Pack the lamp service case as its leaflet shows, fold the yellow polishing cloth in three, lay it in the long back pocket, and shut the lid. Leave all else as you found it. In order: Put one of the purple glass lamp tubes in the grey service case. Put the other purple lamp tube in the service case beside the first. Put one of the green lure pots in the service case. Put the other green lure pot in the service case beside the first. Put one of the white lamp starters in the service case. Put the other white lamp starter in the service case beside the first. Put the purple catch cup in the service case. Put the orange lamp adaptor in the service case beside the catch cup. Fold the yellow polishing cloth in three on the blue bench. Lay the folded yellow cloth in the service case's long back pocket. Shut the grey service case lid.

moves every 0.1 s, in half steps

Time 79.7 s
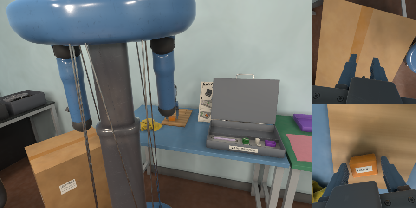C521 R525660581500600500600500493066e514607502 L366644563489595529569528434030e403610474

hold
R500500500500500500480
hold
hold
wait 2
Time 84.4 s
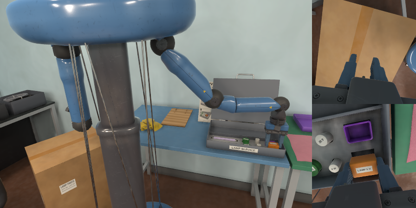C521 R650656469500600500594500467049e570587476 L366644563489595529569528434030e403610474

R501530502
R500524500
R498514501
hold
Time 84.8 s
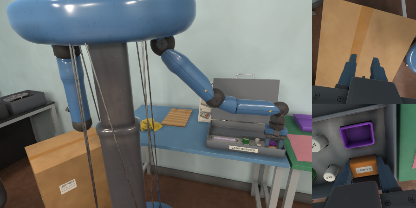C521 R650661469500600500594500467049e571586476 L366644563489595529569528434030e403610474

R500500500
hold
R500500500500500500510
R500500500500500500507
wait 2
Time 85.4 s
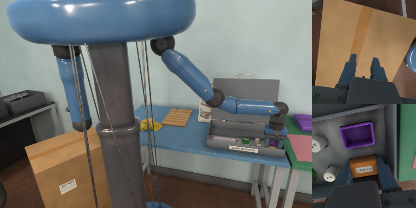C521 R649661469500600500594500467055e571586476 L366644563489595529569528434030e403610474

hold
hold
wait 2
R500470500 L525500515496504500500
R495442504 L553502532492508497500
